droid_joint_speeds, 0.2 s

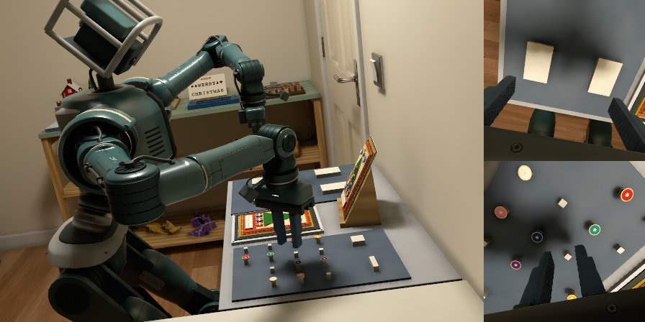R joints 91 69 -91 113 -89 89 -8, 411 -316 50, 0 2 -100, -78 62 1, 26. L joints 116 37 -105 117 -71 82 -104, 375 116 122, -1 0 -100, 0 -100 0, 110. Torso joints 289. Base. Camera 388 -1293 535, -5 95 -30, 99 0 -15

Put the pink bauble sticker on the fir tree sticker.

[0.03, 0.35, -0.03, -0.40, 0.01, 0.00, -1.78, 0.76, 0.00, 0.00, 0.00, 0.00, 0.00, 0.00, 0.00, 0.00, 0.000, 0.000, 0.000, 0.00]
